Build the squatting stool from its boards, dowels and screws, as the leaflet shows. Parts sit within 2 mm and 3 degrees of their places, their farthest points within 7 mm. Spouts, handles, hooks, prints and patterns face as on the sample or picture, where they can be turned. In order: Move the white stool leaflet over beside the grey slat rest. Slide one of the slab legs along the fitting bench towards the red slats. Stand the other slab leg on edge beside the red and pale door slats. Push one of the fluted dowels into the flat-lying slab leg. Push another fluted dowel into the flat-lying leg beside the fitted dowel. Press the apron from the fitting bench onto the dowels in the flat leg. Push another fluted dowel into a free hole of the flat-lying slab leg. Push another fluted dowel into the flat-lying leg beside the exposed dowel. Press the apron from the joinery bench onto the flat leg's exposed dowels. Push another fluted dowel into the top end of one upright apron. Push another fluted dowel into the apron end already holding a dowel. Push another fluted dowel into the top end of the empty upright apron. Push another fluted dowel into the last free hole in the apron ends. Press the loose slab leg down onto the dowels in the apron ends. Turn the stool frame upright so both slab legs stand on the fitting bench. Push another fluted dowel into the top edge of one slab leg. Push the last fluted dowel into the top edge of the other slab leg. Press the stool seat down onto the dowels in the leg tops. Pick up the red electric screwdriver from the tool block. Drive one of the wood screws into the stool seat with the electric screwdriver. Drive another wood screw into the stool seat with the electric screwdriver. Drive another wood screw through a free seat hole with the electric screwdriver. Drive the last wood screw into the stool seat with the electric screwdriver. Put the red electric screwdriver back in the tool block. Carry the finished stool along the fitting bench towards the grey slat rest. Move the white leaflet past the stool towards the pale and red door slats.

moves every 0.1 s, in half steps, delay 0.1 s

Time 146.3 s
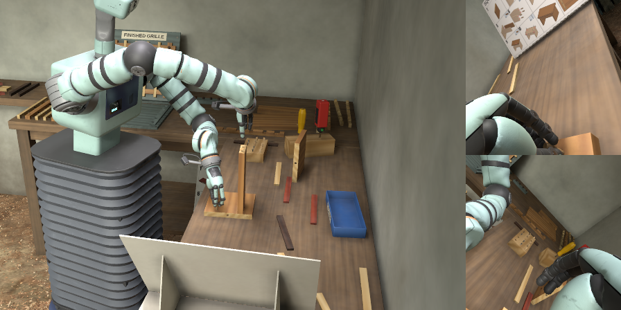C524 R511651636503599512525488596045t513510604i518568606m504567605e439585597 L489711629504600493457508590008t513471605i518452605m503449606e475681726

Li500494500
Li500500501
hold
L497492500t499501500
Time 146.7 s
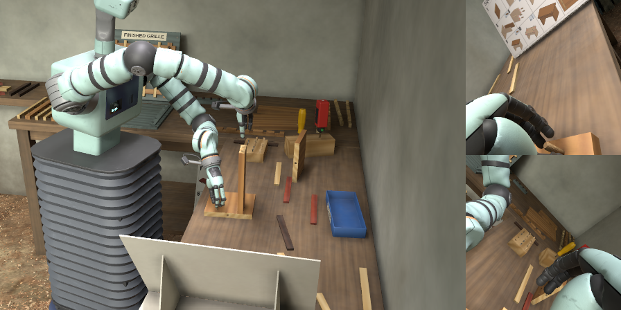C524 R511651636503599512525488596045t513510604i518568606m504567605e439585597 L489711629504600493457508590018t513475605i518444605m503445605e475681726

L497476500
L501464498
L508472488
L511486481
